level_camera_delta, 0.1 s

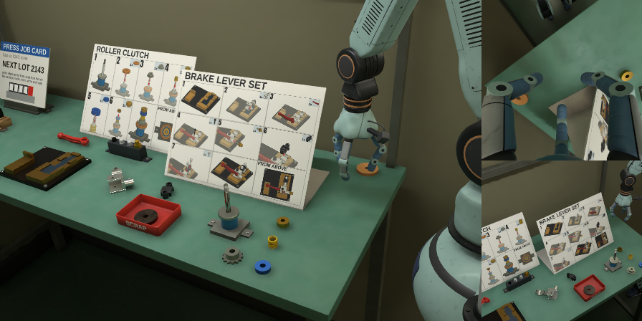R 222 600 967, -1 100 0, -100 -1 5, 66, tips 0 -41 147, 36 21 146, -36 21 147. Base. Camera 714, -3 50 86, 100 7 0

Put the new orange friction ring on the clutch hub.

R523521541500514499501t500500500i500500500m499500500 B500500500
